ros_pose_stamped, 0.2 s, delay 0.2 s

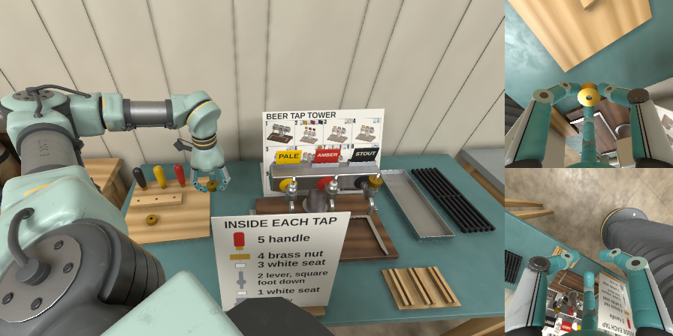R 396 -258 370, 0 0 -100, -79 62 0, 35, tips 0 -25 147, 22 13 147, -22 13 146. L 348 490 161, 1 0 -100, 64 77 0, 29, tips 0 23 146, 19 -11 146, -20 -11 146. Base. Head 45 42. Camera 84 60 669, 52 52 -67, 71 -71 0
right_pose: {position: {x: 0.3963, y: -0.2580, z: 0.3695}, orientation: {x: -0.439, y: 0.899, z: -0.001, w: 0.001}}
right_gripper: {position: 0.0354}
right_thumb: {thumb_x: 0.0000, thumb_y: -0.0254, thumb_z: 0.1470}
right_index: {index_x: 0.0223, index_y: 0.0129, index_z: 0.1469}
right_middle: {middle_x: -0.0223, middle_y: 0.0131, middle_z: 0.1465}
left_pose: {position: {x: 0.3475, y: 0.4903, z: 0.1613}, orientation: {x: 0.338, y: 0.941, z: 0.002, w: 0.002}}
left_gripper: {position: 0.0293}
left_thumb: {thumb_x: 0.0000, thumb_y: 0.0231, thumb_z: 0.1459}
left_index: {index_x: 0.0195, index_y: -0.0111, index_z: 0.1463}
left_middle: {middle_x: -0.0196, middle_y: -0.0110, middle_z: 0.1461}
base: {forward: 0.0000, left: 0.0000, turn_left: 0.000}
head: {pan: 0.784, tilt: 0.732}

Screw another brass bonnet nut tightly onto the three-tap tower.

right_pose: {position: {x: 0.3962, y: -0.2581, z: 0.3696}, orientation: {x: -0.439, y: 0.899, z: 0.000, w: 0.002}}
right_thumb: {thumb_x: 0.0000, thumb_y: -0.0255, thumb_z: 0.1470}
right_index: {index_x: 0.0223, index_y: 0.0131, index_z: 0.1469}
right_middle: {middle_x: -0.0227, middle_y: 0.0135, middle_z: 0.1467}
left_pose: {position: {x: 0.4076, y: 0.4114, z: 0.2276}, orientation: {x: 0.092, y: 0.996, z: -0.001, w: 0.000}}
left_gripper: {position: 0.0144}
left_thumb: {thumb_x: 0.0000, thumb_y: 0.0168, thumb_z: 0.1436}
left_index: {index_x: 0.0102, index_y: -0.0062, index_z: 0.1426}
left_middle: {middle_x: -0.0104, middle_y: -0.0059, middle_z: 0.1420}
